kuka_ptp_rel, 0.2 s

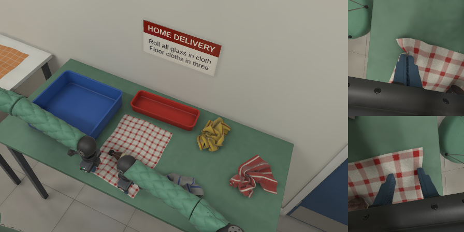R joints 74 43 -95 124 70 -83 -9, 579 -100 864, 0 0 -100, -100 -3 0, 42. L joints 84 42 -107 126 73 -76 4, 568 102 864, 0 0 -100, 99 14 0, 2. Torso joints 718. Camera 115 -472 2140, 58 24 -78, 47 -88 8

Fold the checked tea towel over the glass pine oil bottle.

R: PTP_REL {A1 0.01, A2 -0.01, A3 0.00, A4 -0.06, A5 0.13, A6 -0.03, A7 -0.10}
R: GRIP(37.4)
L: GRIP(3.4)
